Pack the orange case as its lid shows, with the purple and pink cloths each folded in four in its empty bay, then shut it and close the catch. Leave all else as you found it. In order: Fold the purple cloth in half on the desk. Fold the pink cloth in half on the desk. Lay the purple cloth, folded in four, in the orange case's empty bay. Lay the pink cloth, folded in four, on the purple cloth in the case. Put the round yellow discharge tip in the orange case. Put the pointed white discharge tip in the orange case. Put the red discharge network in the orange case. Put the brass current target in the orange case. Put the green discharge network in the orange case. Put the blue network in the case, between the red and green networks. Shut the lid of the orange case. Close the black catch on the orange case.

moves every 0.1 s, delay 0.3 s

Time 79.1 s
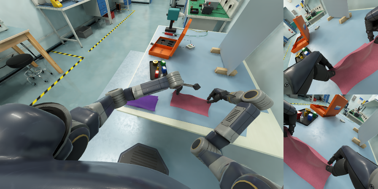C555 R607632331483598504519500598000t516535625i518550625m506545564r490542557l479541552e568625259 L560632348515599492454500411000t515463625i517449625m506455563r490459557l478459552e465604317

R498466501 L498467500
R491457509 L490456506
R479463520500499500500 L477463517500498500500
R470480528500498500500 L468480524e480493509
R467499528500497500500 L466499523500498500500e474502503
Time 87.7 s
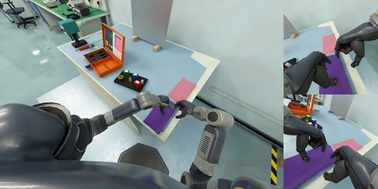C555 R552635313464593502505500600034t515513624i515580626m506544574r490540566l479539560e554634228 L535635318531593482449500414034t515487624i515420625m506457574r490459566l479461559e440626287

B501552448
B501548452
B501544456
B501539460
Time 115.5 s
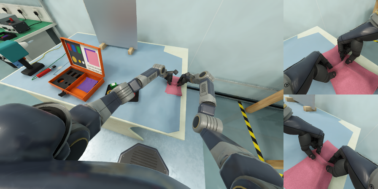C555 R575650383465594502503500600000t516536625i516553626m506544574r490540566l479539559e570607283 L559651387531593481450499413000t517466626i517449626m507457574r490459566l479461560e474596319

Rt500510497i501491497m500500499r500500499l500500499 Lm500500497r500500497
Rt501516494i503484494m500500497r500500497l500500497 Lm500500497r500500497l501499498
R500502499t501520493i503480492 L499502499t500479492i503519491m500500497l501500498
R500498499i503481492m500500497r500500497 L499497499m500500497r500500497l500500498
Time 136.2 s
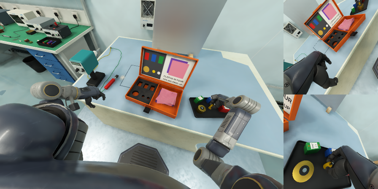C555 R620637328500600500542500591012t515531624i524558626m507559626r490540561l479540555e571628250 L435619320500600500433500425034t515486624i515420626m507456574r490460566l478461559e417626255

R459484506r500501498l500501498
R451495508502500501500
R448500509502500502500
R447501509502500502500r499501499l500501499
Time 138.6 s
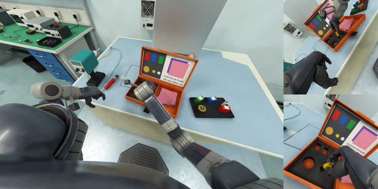C555 R502635350488598517543490590012t515531624i524558625m507559626r490542556l478541551e545623267 L435619320500600500433500425034t515486624i515420626m507456574r490460566l478461559e418626255

R501503499
hold
hold
R501503499499500501500
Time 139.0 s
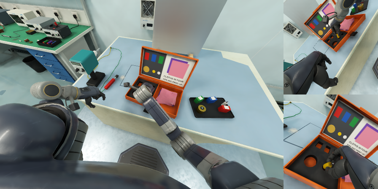C555 R502637350488598517543490590012t515531624i524558625m507559626r490542556l478541551e545624265 L435619320500600500433500425034t515486624i515420626m507456574r490460566l478461559e418626255

R501506499
R502505498499499501500
R502503497
R501503498499500500500
R500503500498500498500
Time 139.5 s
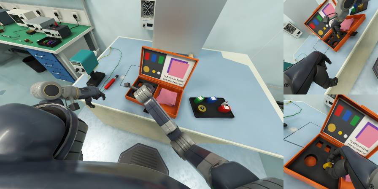C555 R502638350487598516543491590012t515531624i524558625m507559626r490542556l478541551e546624265 L435619320500600500433500425034t515486624i515420626m507456574r490460566l478461559e418626255

R499505502495500496500t502513496i499495498m499493497r500501499l500500499
R498506503493500496500t501511497i500496499m499494497
R499504502
R500502500499500499500
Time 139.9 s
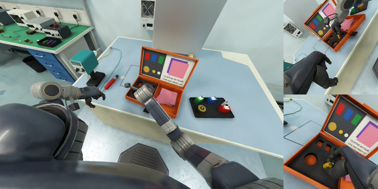C555 R502640350490599510542495590012t516531624i524558625m506559626r490543556l478542551e545623266 L435619320500600500433500425034t515486624i515420626m507456574r490460566l478461559e418626255

hold
R500500499
R500501500499500499500t500508498i499496499m500496498
R499506502495500496500t500503499i500499499m500499499
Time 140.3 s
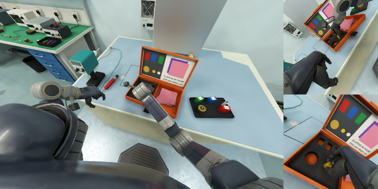C555 R502641350492599508542497591012t516531624i525558626m506559625r490543555l478541550e544622268 L435619320500600500433500425034t515486624i515420626m507456574r490460566l478461559e418626255

R497510504491500494500t500499500i500501500m500501500
R498507503493500495500t500498500i500502500m500502500
Rt500497500i500503500m500503500
Rt500496500i500505500m500504500
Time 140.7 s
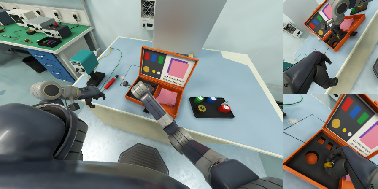C555 R501643351497600500542501591014t516530624i525559626m506560626r490543555l478541550e542619272 L435619320500600500433500425034t515486624i515420626m507456574r490460566l478461559e418626255

R501496499t500491500i500511500m500510500r500498504l500499503
R504478499t500494500i499510500r500499503
R511461498500498500500t499497500i499506500r500498507l501498506
R528470496500494500500r500499504l501499503
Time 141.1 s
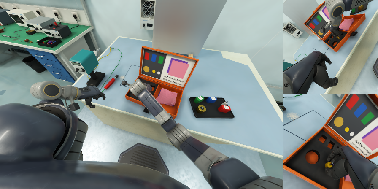C555 R501642351499600498542503591030t516523625i525568626m506568625r490542557l478541552e541618273 L435619320500600500433500425034t515486624i515420626m507456574r490460566l478461559e418626255

R545487494500491500500e529511490
R554498493500489500500r500500502l500500502
R555501493500488500500
R554501493500489500500r500500502
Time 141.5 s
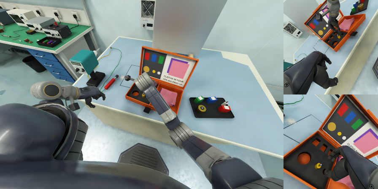C555 R516631350499600498533502594034t515522625i524571626m506571626r490541562l478539556e547619273 L435619320500600500433500425034t515486624i515420626m507456574r490460566l478461559e418626255

R554501493500489500500r500500502l501500502
R555501493500489500500
R554501493500489500500r500500502
R554501493500489500500
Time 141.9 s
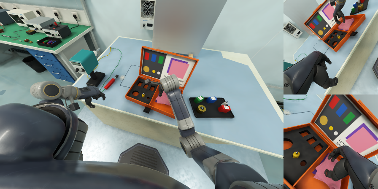C555 R540631347499600498516502599034t515522625i524571626m506571626r490541565l479539559e558625264 L435619320500600500433500425034t515486624i515420626m507456574r490460566l478461559e418626255

R554501494501489500500
R554502494501488499500
R554502493500488499500
R554501493500489500500
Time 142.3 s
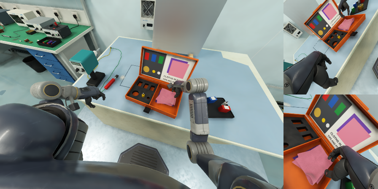C555 R563631344499600499499501600034t515522625i524571626m506571626r490541566l479539559e565627258 L435619320500600500433500425034t515486624i515420626m507456574r490460566l478461559e418626255

R554501493500489500500
R554501493500489499500
R554500494500489499500
R554501493500488500500
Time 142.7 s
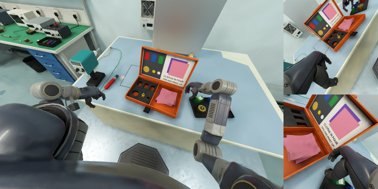C555 R584631341499600499484501599034t515522625i524571626m506571626r490541566l479539559e572625258 L435619320500600500433500425034t515486624i515420626m507456574r490460566l478461559e417626255

R554501493501489500500
R554501493501489500500
R554501493500489499500
R553501493500489499500
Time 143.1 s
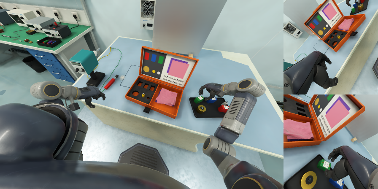C555 R611632338499600499465500594034t515522625i524571626m506571626r490541566l479539559e584618261 L435619320500600500433500425034t515486624i515420626m507456574r490460566l478461559e417626255

R553501493501489499500
R549501494501489500500
R545501494500490500500
R533501495500493499500
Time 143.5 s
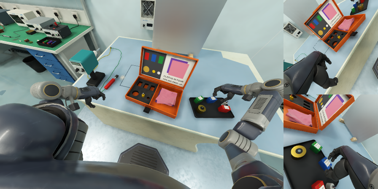C555 R632632336500600500451500587034t515522625i524571626m506571626r490541566l479539559e598606264 L435619320500600500433500425034t515486624i515420626m507456574r490460566l478461559e417626255

R515501497
hold
hold
hold
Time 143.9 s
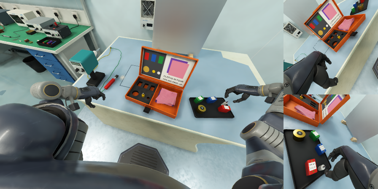C555 R646632334500600500442500582034t515522625i524571626m506571626r490541566l479539559e607591267 L435619320500600500433500425034t515486624i515420626m507456574r490460566l478461559e417626255

hold
R498506498t500505500i500495500m500495500
R497512497t500506500i500494500
R498519497i500494500m500495500
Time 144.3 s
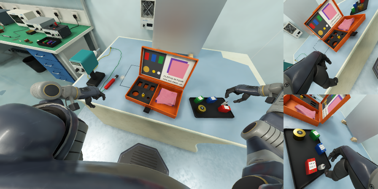C555 R646632334500600500443500582034t515522625i524571626m506571626r490541566l479539559e607592267 L435619320500600500433500425034t515486624i515420626m507456574r490460566l478461559e417626255

R499523498t500505500i500494500m500494500
R499523499t500505500i500494500m500495500
R499519500t500505500i500494500m500494500
R500511499t500505500i500494500m500494500
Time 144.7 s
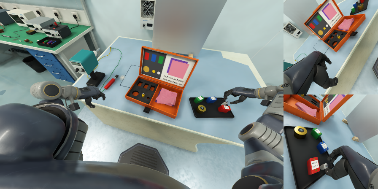C555 R645639334500600500443500582022t515528625i524564626m506565626r490541566l479539559e605595266 L435619320500600500433500425034t515486624i515420626m507456574r490460566l478461559e417626255

Rt500501500i500498500m500499500
R500501499t500507498i499497498m500498498r500500499
Rt501513496i499495498m500496497r500500497l500500498
Rt501516495i498493497m500493497
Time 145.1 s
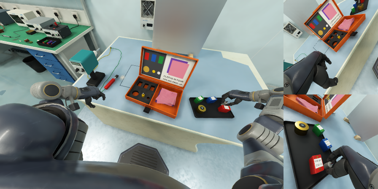C555 R645644334500600500443500582014t515531625i524559626m506560626r490541566l479539559e605595266 L435619320500600500433500425034t515486624i515420626m507456574r490460566l478461559e417626255

Rr500500497l501500497
Ri498492497m500492497r500500497
Rl501500498
R500497499r500500497l500500498
R500477499
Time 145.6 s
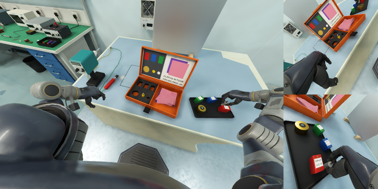C555 R645644334500600500443500582012t515533624i523559625m506560625r490541562l479539556e605595266 L435619320500600500433500425034t515486624i515420626m507456574r490460566l478461559e417626255

R497458500500501500500r500500497l500500498
R484458501500503501500
R469470502501505502500r499501498l500501498
R456485503501507502500e479532492
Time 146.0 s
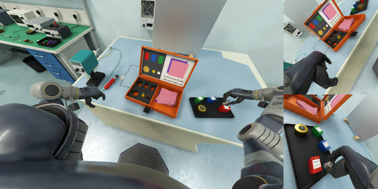C555 R644632334500600500444500583012t515532624i523559625m507560625r491540559l479539554e605595266 L435619320500600500433500425034t515486624i515420626m507456574r490460566l478461559e417626255

R448495503501508502500
R445500503501509503500t502515495r500501499l500501499
R445500503502509503500
R446500503502509502500
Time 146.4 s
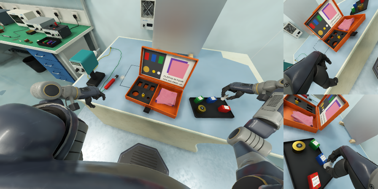C555 R624626335498600502453497588012t515532624i523559625m507560625r490541557l479540552e597607263 L435619320500600500433500425034t515486624i515420626m507456574r490460566l478461559e417626255

R446500504501509502500r500501499l500501499
R446500504501509503500
R446501503502509503500
R446501503502509502500
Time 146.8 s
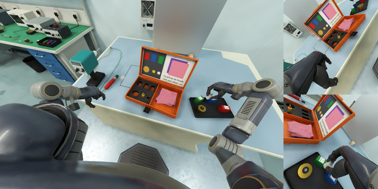C555 R600626337495600504466494594012t515533624i523559625m507560625r490542556l478542551e583619260 L435619320500600500433500425034t515486624i515420626m507456574r490460566l478461559e417626255

R446500503501509502500
R446500503501509503500
R446501503502509503500
R446501503502509502500
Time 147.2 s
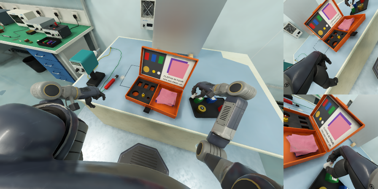C555 R579626339493600507478492597012t515533624i523559625m507560625r490543556l478542551e571626255 L435619320500600500433500425034t515486624i515420626m507456574r490460566l478461559e418626255

R446501503501509502500
R446501503501509503500
R446501503502509503500
R446500503502509502500
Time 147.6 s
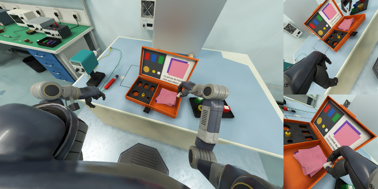C555 R552626341491599511494489599012t515533624i523559625m507560625r490543556l478542551e563629252 L435619320500600500433500425034t515486624i515420626m507456574r490460566l478461559e418626255

R446500503502509502500
R446501503502509502500
R447503503501509503500
R456515503501507502500
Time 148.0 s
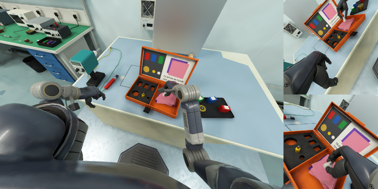C555 R528626343489598515508486599012t515533624i523559625m507560625r490543556l478542551e557629253 L435619320500600500433500425034t515486624i515420626m507456574r490460566l478461559e418626255

R468526503501505502500
R483525501501503501500
R495516499
R500509499
